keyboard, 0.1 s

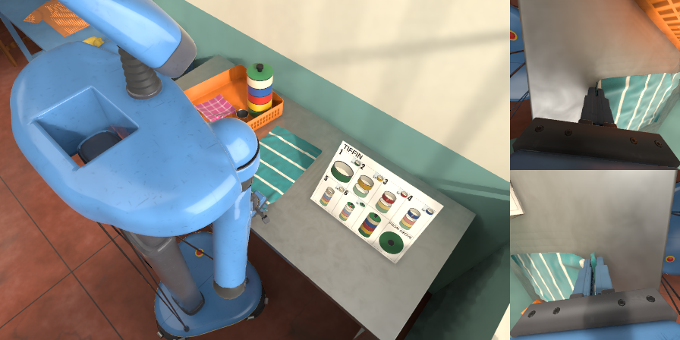R 26 1269 712, 33 88 34, -61 47 -64, 9. L -141 1268 867, 32 88 35, 60 -47 64, 3. Base. Camera 1298, 0 81 58, 100 1 0

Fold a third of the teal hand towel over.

R> z31 L> r1 s1 z37
